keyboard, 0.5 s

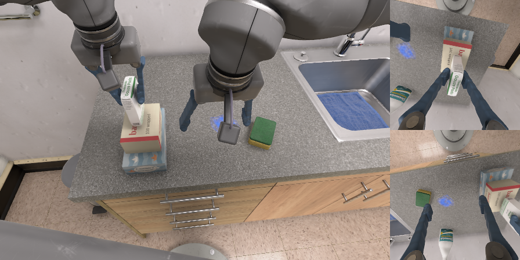R 44 331 277, -3 97 26, -99 0 -11, 124. L -149 316 337, -2 98 18, -99 0 -11, 27. Camera 509, 0 80 60, 100 0 0

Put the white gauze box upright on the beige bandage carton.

L> d2 f9 s2 z40
